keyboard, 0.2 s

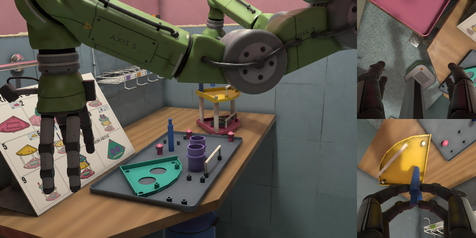R 113 159 1300, -11 96 26, -91 1 -41, 15, tips 18 -18 131, 18 13 131, -18 10 130, -18 -12 130. L -182 213 517, 0 100 0, -10 0 99, 126, tips 18 74 147, 18 -74 147, -18 -74 147, -18 74 147. Base. Camera 409, -1 27 96, 100 4 0

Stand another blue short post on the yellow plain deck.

R> d29 w35 e1 x15 index 0 0 1
